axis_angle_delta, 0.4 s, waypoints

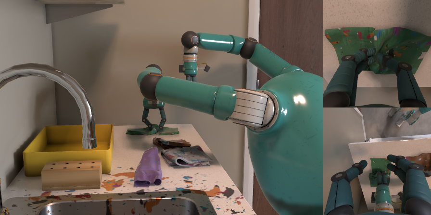R 487 -55 148, 0 0 -100, -68 74 0, 45, tips 0 -32 146, 12 31 146, -12 30 146. L 590 56 17, -1 -1 -100, 78 63 -1, 0, tips 0 7 143, 12 -10 145, -12 -9 145. Base. Camera -451 1310 412, 61 -77 -18, -78 -62 -1

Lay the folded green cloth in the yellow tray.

right position: 0.0 0.0 0.0; gripper: 4.5; thumb: 0.0 0.0 0.0; index: 0.0 0.0 0.0; middle: 0.0 0.0 0.0
left position: -0.3 3.4 11.8; rotation: 0.28 -0.39 -0.88 10.6; gripper: 0.0; thumb: 0.0 -0.6 -0.2; index: 0.0 0.7 -0.3; middle: 0.0 0.7 -0.2
base: 0.0 0.0 0.0
